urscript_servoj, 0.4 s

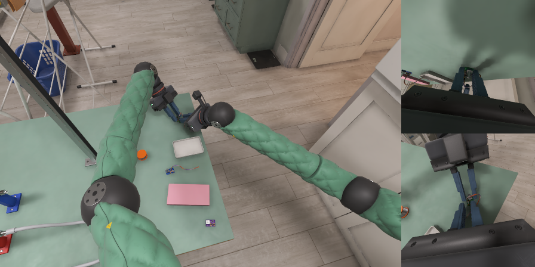R joints 49 -4 -55 74 -151 56 10, 889 348 39, 51 57 -64, 75 -67 0, 14. L joints 68 35 -68 48 103 -104 61, 923 379 16, -41 -46 -79, 74 -67 0, 19. Torso joints 641. Camera 367 365 702, 55 -9 -83, -14 -99 2
servoj([0.8478, -0.0767, -0.9535, 1.2991, -2.6354, 0.9806, 0.1714]) # right
rq_move(224) # right
servoj([1.1888, 0.6137, -1.1854, 0.8403, 1.8039, -1.8142, 1.0611]) # left
rq_move(210) # left
set_torso([0.641])

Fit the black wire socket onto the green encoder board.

servoj([0.8416, -0.0092, -0.9391, 1.4740, -2.6261, 1.0933, 0.2158]) # right
servoj([1.1886, 0.6133, -1.1853, 0.8385, 1.8036, -1.8139, 1.0593]) # left
rq_move(171) # left
